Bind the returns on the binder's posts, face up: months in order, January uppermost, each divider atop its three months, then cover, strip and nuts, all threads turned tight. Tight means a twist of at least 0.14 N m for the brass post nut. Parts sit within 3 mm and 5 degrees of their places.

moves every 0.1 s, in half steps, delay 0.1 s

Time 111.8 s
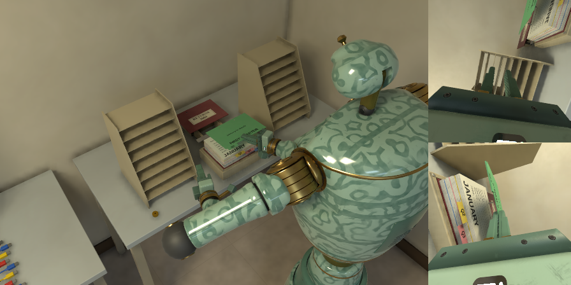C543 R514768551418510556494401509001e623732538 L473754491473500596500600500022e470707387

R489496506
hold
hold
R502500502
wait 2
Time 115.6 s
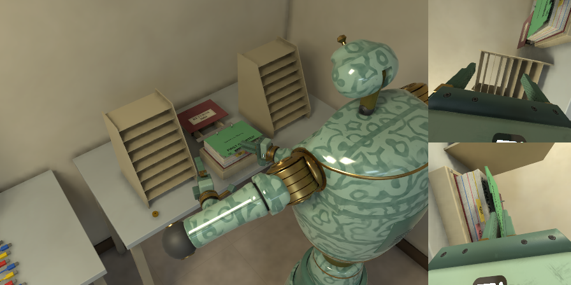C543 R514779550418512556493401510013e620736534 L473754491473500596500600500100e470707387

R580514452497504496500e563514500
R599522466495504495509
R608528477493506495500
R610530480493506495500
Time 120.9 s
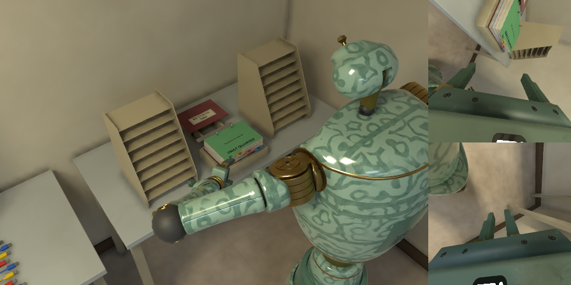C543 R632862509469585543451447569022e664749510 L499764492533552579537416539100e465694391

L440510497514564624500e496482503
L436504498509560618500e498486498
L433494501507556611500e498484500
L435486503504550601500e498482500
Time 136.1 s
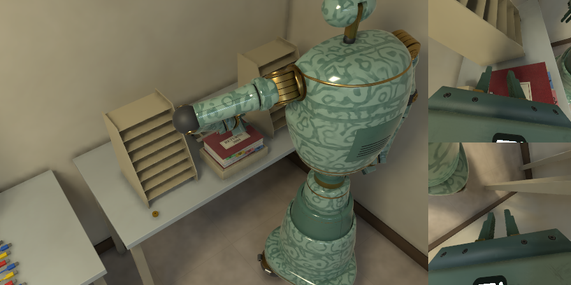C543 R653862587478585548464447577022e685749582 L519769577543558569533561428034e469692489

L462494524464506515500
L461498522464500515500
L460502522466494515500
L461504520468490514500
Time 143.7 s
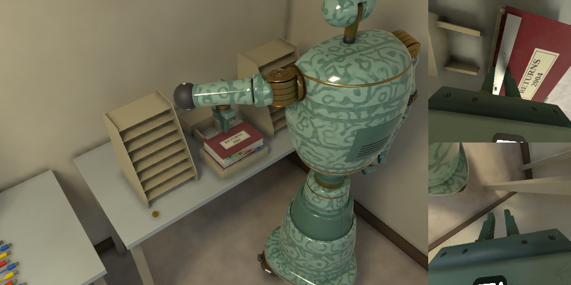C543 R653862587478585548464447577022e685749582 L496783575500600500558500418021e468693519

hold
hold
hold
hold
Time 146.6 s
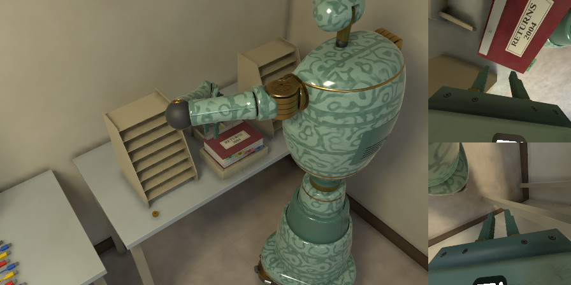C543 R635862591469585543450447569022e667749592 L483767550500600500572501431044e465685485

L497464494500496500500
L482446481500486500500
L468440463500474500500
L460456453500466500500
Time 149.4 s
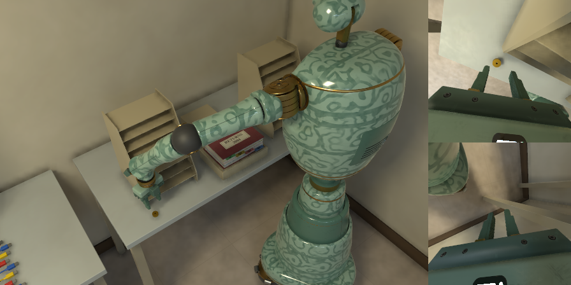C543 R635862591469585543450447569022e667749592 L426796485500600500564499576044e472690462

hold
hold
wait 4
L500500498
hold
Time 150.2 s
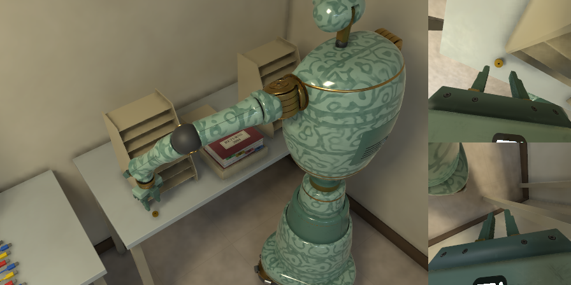C543 R635862591469585543450447569022e667749592 L425796484500600500563500577044e472690462

hold
hold
L502516498
L502534498
L499552496
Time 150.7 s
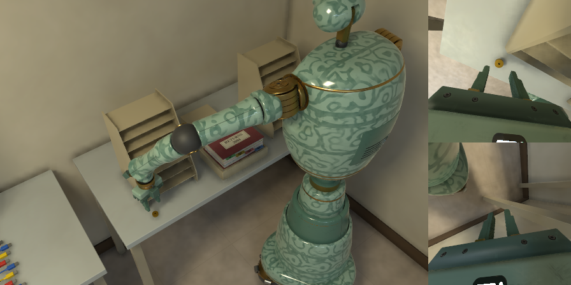C543 R635862591469585543450447569022e667749592 L425797483500600500563500578044e471691463

L497560496
L499552496
L502532498
L500516498
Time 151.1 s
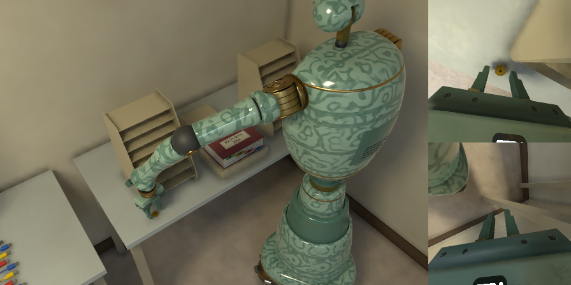C543 R635862591469585543450447569022e667749592 L425809483500600500563500577044e470699470

L500508498
L500504500
hold
hold
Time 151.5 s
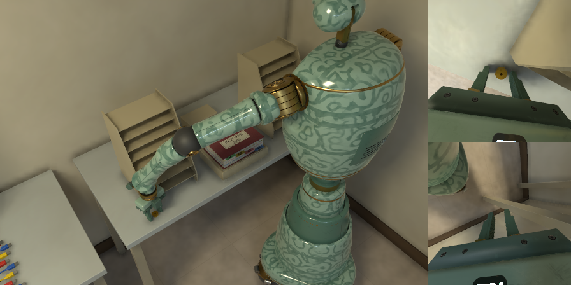C543 R635862591469585543450447569022e667749592 L425811482500600500563500577044e470701472

hold
L500500500500500500460
L500500500500500500460
L500498500500500500476
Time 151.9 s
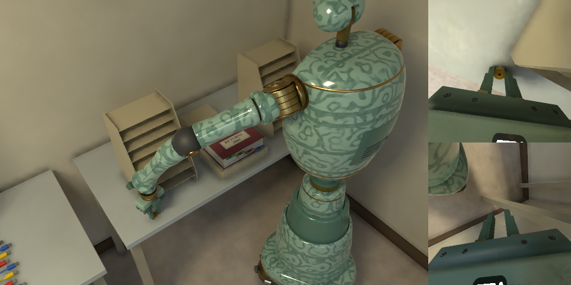C543 R635862591469585543450447569022e667749592 L425811482500600500563500577023e470701472

hold
L500490500
L500476500
L505452503
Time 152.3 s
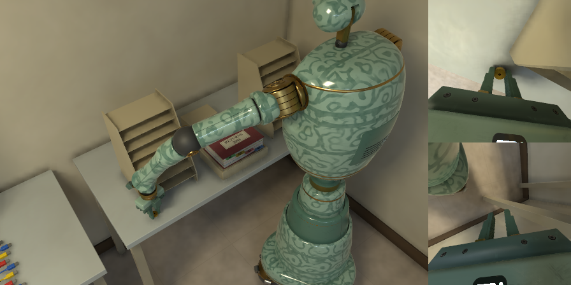C543 R635862591469585543450447569022e667749592 L425810483500600500563500577022e470701471

L512426510
L521410524500502500500
L534410540
L545414550500502498500
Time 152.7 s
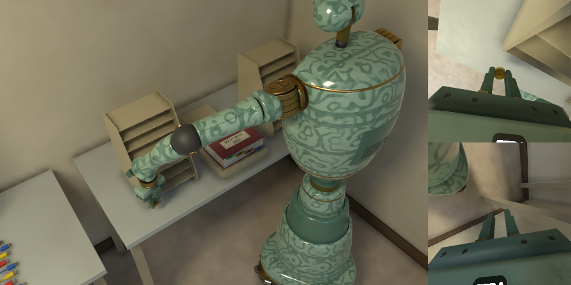C543 R635862591469585543450447569022e667749592 L428795486499600500564501577022e472690462

L547416554500504498500
L550420555
L553424561500504498500
L558432566
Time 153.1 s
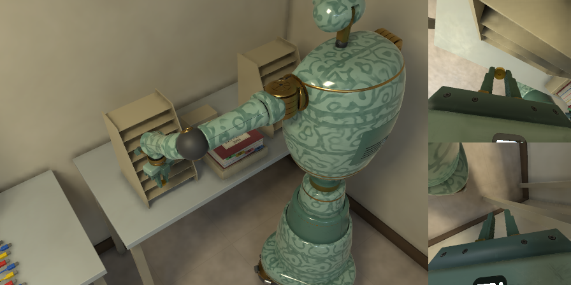C543 R635862591469585543450447569022e667749592 L436780496499600500565500576022e477685451

L561442572500504498500
L566454575500504498500
L568466578500504498500
L571478582500506500500
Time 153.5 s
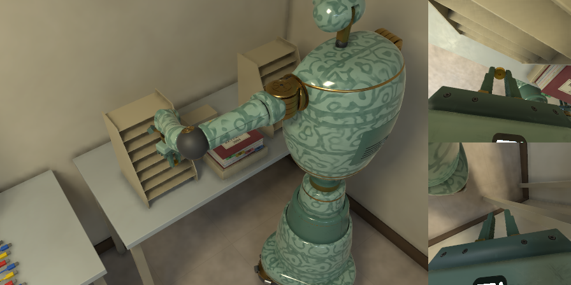C543 R635862591469585543450447569022e667749592 L450767513499600500567500574022e477684451

L571490582
L573496583500504498500
L573498583500504498500
L573498583500506500500
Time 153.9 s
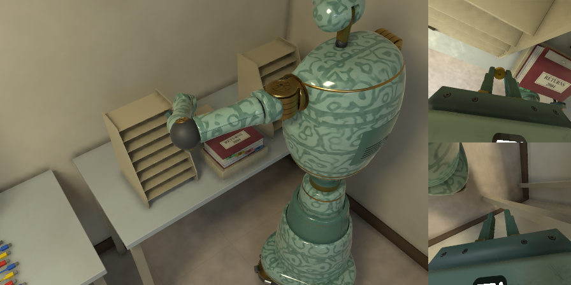C543 R635862591469585543450447569022e667749592 L465765531500600500570500572022e471684462

L573500581
L571504582502504500500
L571508582502506498500
L571512582e491508602
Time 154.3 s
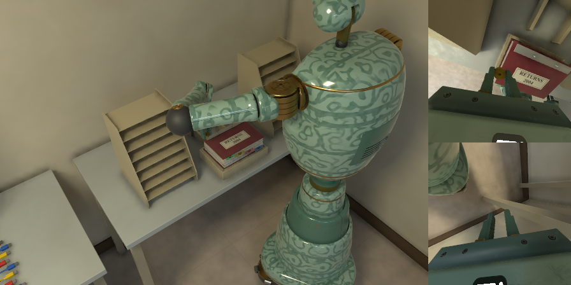C543 R635862591469585543450447569022e667749592 L480765548499600500572500569022e466686479

L571514582500504500500e500514606
L571516582500504500500e508518604
L570520578502506500500
L563522571
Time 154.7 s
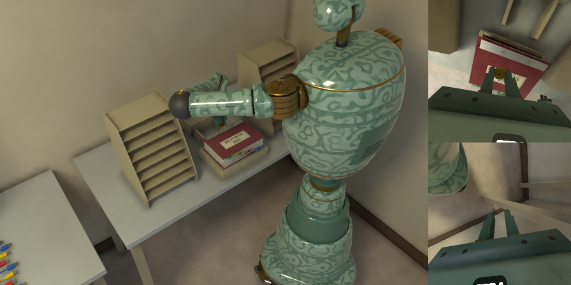C543 R635862591469585543450447569022e667749592 L493768564500600499574501567022e466689502

L553518561502504500500
L539514545
L524510530
L513506514
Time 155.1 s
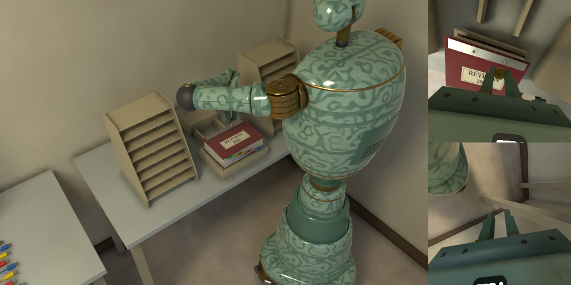C543 R635862591469585543450447569022e667749592 L504772578500600500576500565022e470694518

L505502505
hold
hold
L500498498
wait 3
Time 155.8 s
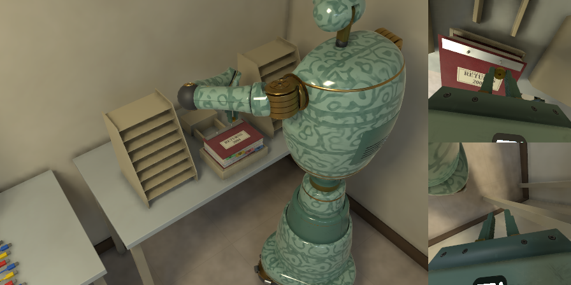C543 R635862591469585543450447569022e667749592 L505773579500600500576500565022e471695520

hold
hold
L498500500
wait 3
L497510507
L492522514
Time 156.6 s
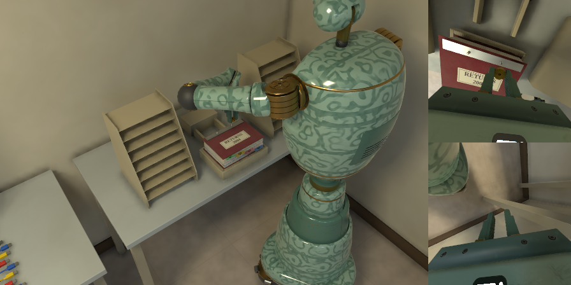C543 R635862591469585543450447569022e667749592 L505773579500600500576500565022e471695520

L494528511
L497524505
L500518500
L500514500
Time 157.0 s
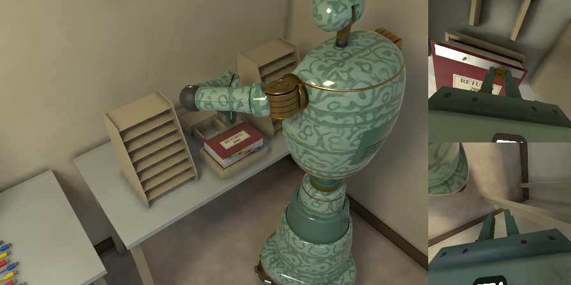C543 R635862591469585543450447569022e667749592 L504779581500600500576500565022e472698521

L500512500
L500512500
hold
hold
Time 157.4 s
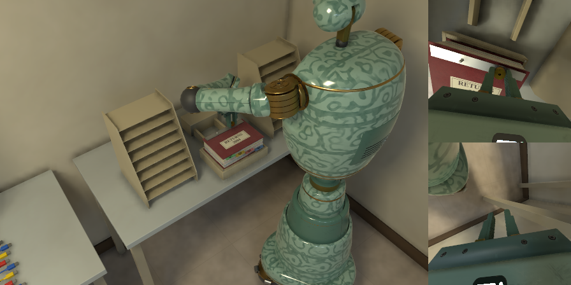C543 R635862591469585543450447569022e667749592 L504781581500600500576500565022e473699522

L498502500500542500507
L498502500500586500500
L500502500500604500500
L500502500502606500500
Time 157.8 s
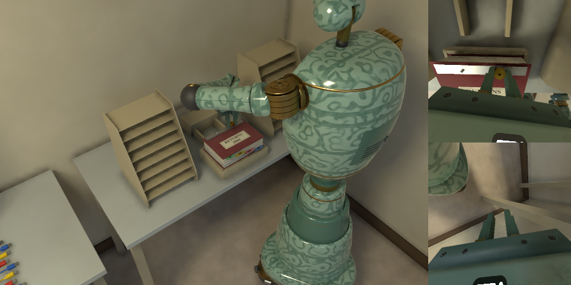C543 R635862591469585543450447569022e667749592 L504781581500600500595500532023e473697523

L500502500502606500500
L500502500500606500500
L500500500500606500500
L500500500500606500500e503472518
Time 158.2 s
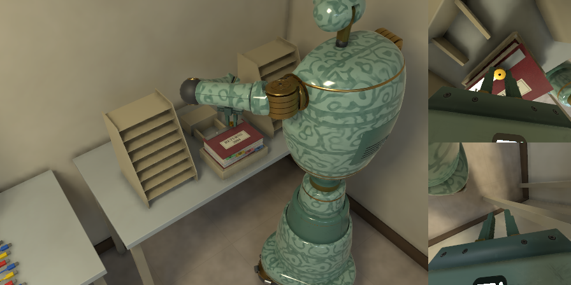C543 R635862591469585543450447569022e667749592 L504781581500600500591500458023e473693525

L500500500500606500500
L500500500500606500500
L500500500500606500500
L500500500500604500500
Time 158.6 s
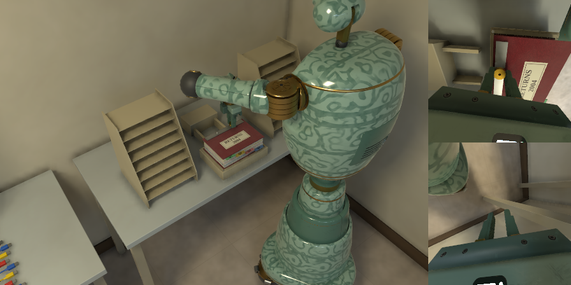C543 R635862591469585543450447569022e667749593 L504781581500600500545500410023e473688528

L500500500500604500500
L500500500500604500500
L500500500500604500500
L500500500500606500500e503490506
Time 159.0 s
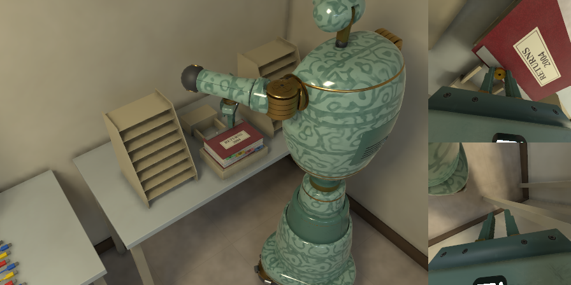C543 R635862591469585543450447569022e667749592 L504781581500600500462500408023e475684531

L500500500500606500500
L500500498500606498500
L500500498500604498500
L500500498500596500500
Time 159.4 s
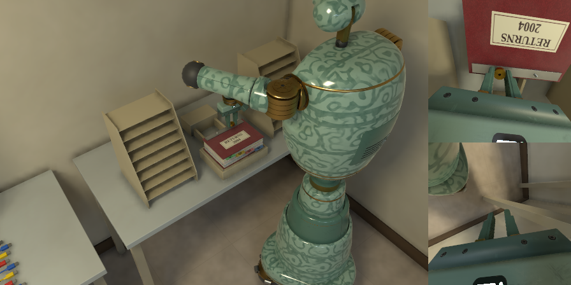C543 R635862591469585543450447569022e667749592 L504781581500600500408500460023e476681532

L500500498500562500500
L500500498500526500500
hold
hold
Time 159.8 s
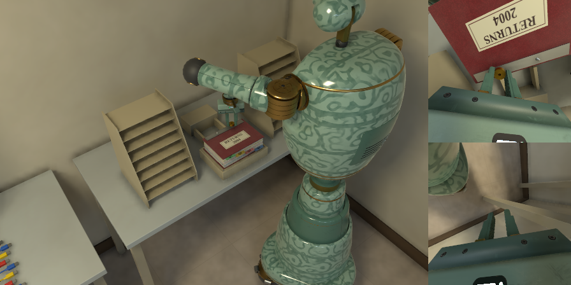C543 R635862591469585543450447569022e667749592 L504781581500600500400500496023e476679534

L498502498500498500511
L495504497500492500500
L495504497500454500500
L498500500500412500500
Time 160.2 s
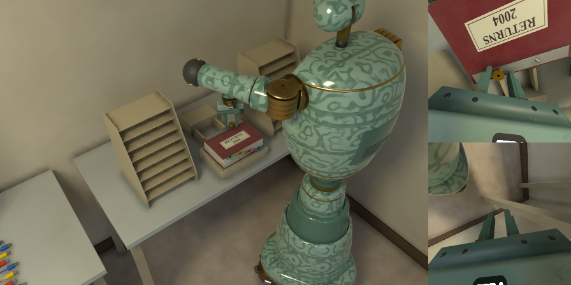C543 R635862591469585543450447569022e667749592 L503782581500600500400500491034e476679533

L500498502500390500500
L500498500500386500500
L500498498500386502500
L500500498500388500500
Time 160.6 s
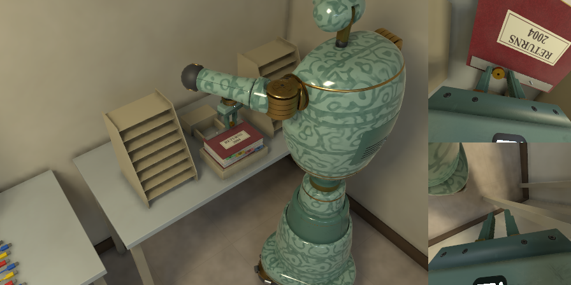C543 R635862591469585543450447569022e667749592 L503782581500600500436500424034e475683531

L500500500500388500500
L500500500500386500500
L500500500500386500500
L502500500500388500500
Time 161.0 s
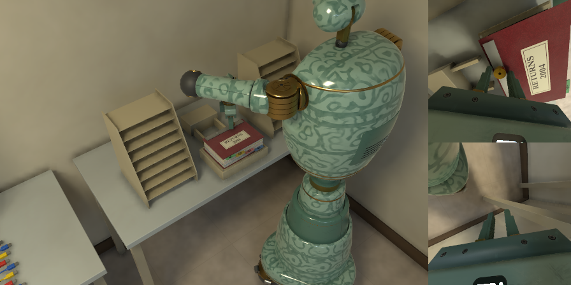C543 R635862591469585543450447569022e667749592 L503782581500600500512500401034e473687528

L502500500500388500500
L500498500500386500500
L500500498500386500500
L500500500500388500500
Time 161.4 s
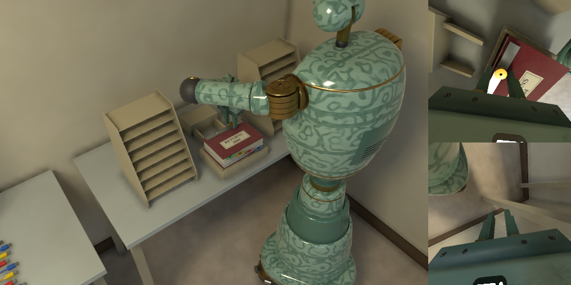C543 R635862591469585543450447569022e667749592 L503782581500600500581500441034e473692525

L502500500498388500500
L500498500498388500500
L500500500500386502500
L500500500500386502500
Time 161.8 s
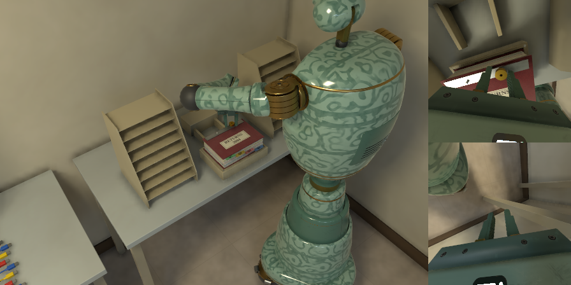C543 R635862591469585543450447569022e667749592 L503782581500600500600500509034e472697522

L502500500500388500500
L502500500500388500500
L500500500498388500500
L500500500498386500500
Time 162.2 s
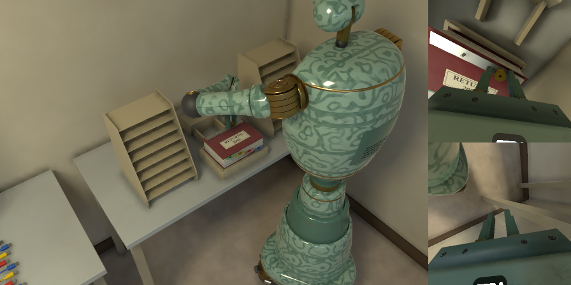C543 R635862591469585543450447569022e667749592 L503782581500600500553500585034e473703520

L500500498500386500500
L500500498500388500500
L502500500498388500500
L502500500498388500500
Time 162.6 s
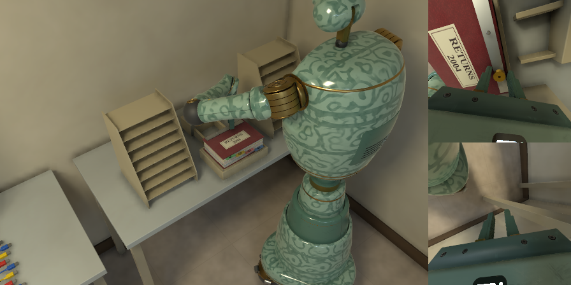C543 R635862591469585543450447569022e667749592 L503782581500600500474500596034e474709517

L502500500498388500500
L500498500500394500500
L500500500500432500500
L500500498500474500500
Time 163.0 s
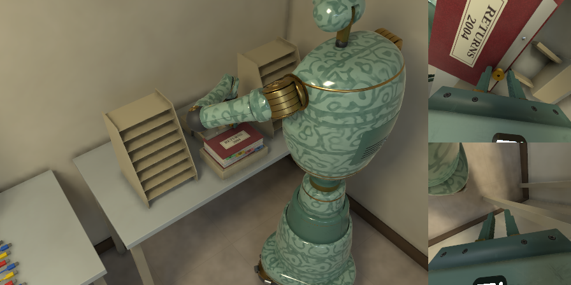C543 R635862591469585543450447569022e667749592 L503782581500600500414500551034e476715515

hold
hold
L500500500500548500486
L500498500500592502500
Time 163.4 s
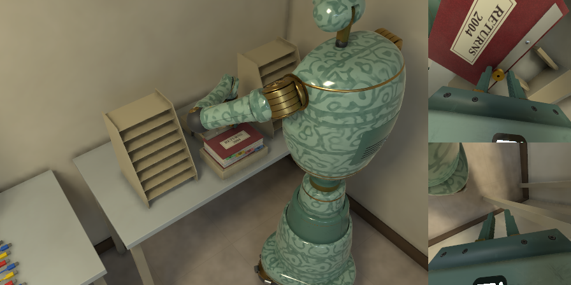C543 R635862591469585543450447569022e667749592 L503782581500600500411500547034e477716514

L498498500502612502500
L500498500502612500500
L500498500500612500500
L500498500500614500500
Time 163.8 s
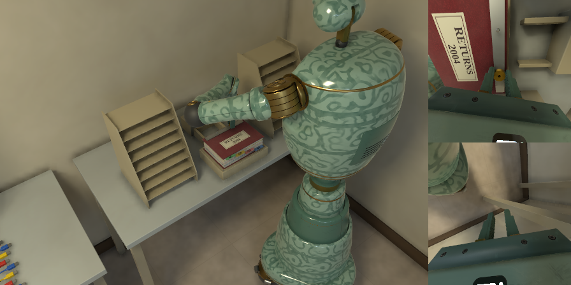C543 R635862591469585543450447569022e667749592 L503782581500600500474500597023e475711516

L500498498500614500500
L500498498500612500500
L500498498500612500500
L499498496502612500500
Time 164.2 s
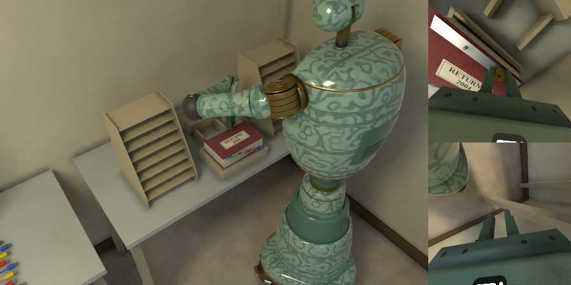C543 R635862591469585543450447569022e667749592 L503782581500600500553500585023e473705519

L499498496502612500500
L499498494500612500500e496466513
L499498494500612500500
L497498494500612500500
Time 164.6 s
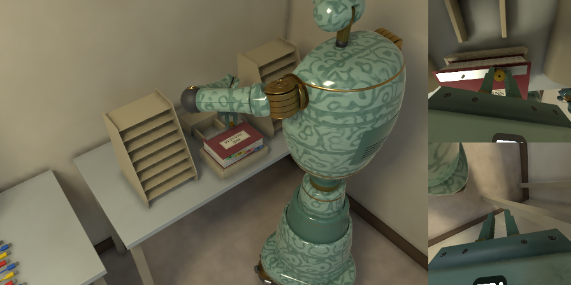C543 R635862591469585543450447569022e667749592 L504782581500600501598500519023e473700522

L497498494500612502500
L497498494500612502500
L495498495498612502500
L495498495498612500500
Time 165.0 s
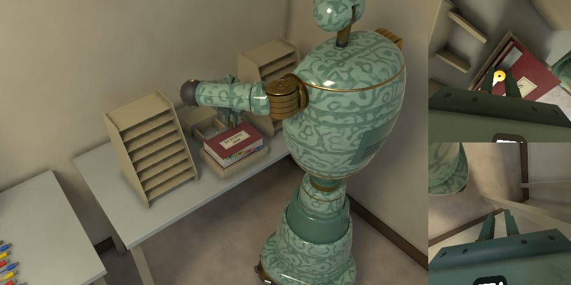C543 R635862591469585543450447569022e667749592 L504782581500600501581500441023e473694524

L495498495500612500500
L493498497500612500500
L493498497500612502500
L493498497500612502500
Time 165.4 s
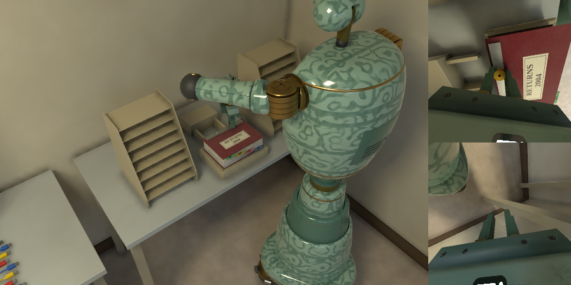C543 R635862591469585543450447569022e667749592 L504782581501600500513500401023e473689527

L495498497500612502500
L495498497500612502500
L496498499500612502500
L496498499500612502500
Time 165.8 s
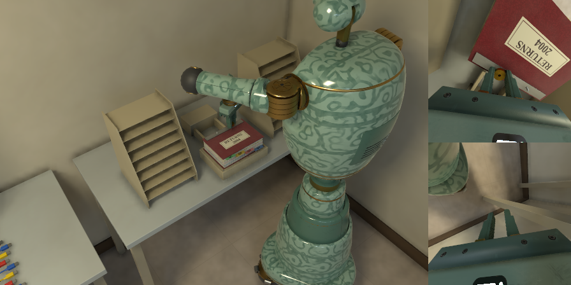C543 R635862591469585543450447569022e667749592 L504782581501600501445501417023e474685530

L496498499500612502500
L496498499500604502500
L496498499500566502500
L496498499498526502500
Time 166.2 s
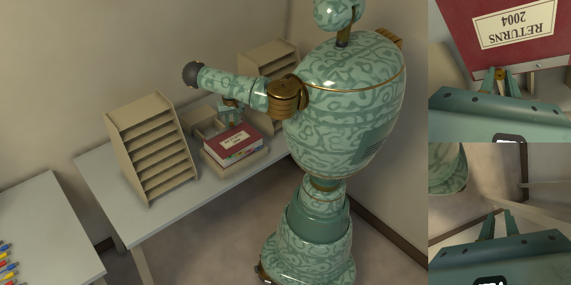C543 R635862591469585543450447569022e667749592 L504782581500600501401501488023e475681532

hold
hold
L500500500500500500500
hold
hold
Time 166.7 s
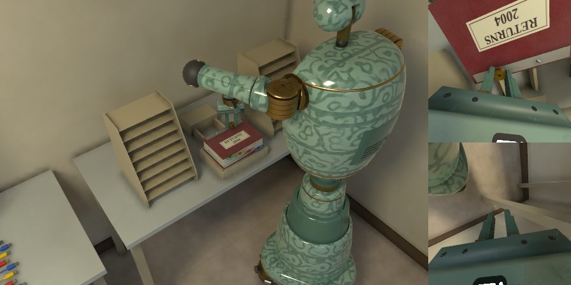C543 R635862591469585543450447569022e667749592 L504782581500600500400500493023e476680533

hold
hold
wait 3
L500500500500492500511
L498500498500454500500
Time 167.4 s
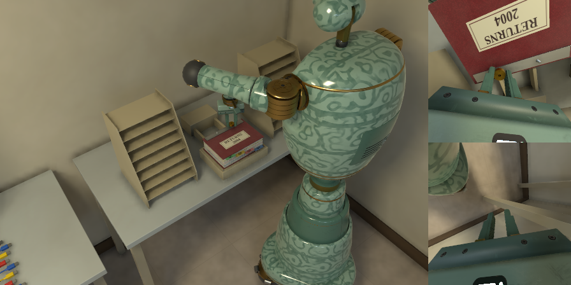C543 R635862591469585543450447569022e667749592 L504782581500600500400500493023e476680533

L496498499500412500500
L498498498500390500500
L500498498500388502500
L500500500500388502500
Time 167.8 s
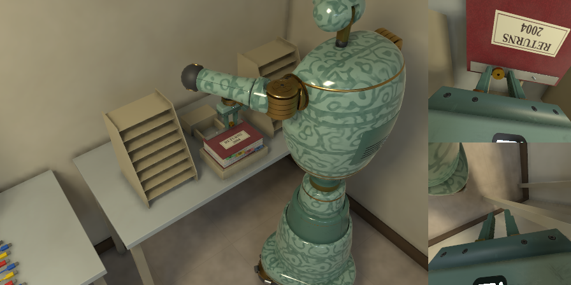C543 R635862591469585543450447569022e667749592 L503782581500600500423500436034e475683531

L500500500500388500500
L500500500500386500500
L500498500500386500500
L502500500500386500500
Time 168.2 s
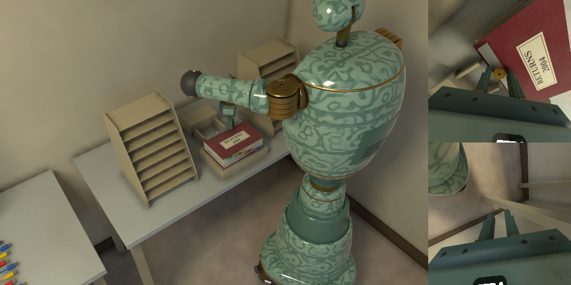C543 R635862591469585543450447569022e667749592 L503782581500600500495500400034e474687528

L502500500500388500500
L500500500500388502500
L500500498500388500500
L500500498500388500500
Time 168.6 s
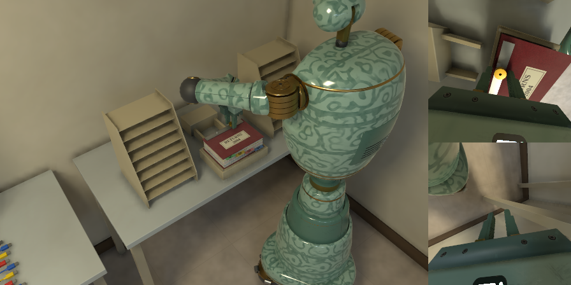C543 R635862591469585543450447569022e667749592 L503782581500600500569500428034e473692526

L500498500500388500500
L500498500500388502500
L502500500500388502500
L502500500500388500500
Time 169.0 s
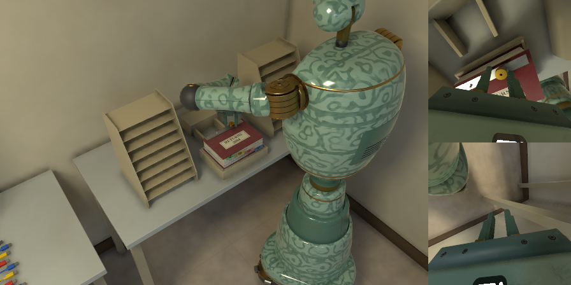C543 R635862591469585543450447569022e667749592 L503782581500600500600500501034e472697522

L500500500500388500500
L500500500498386500500
L500500500498388500500
L500500500500388500500
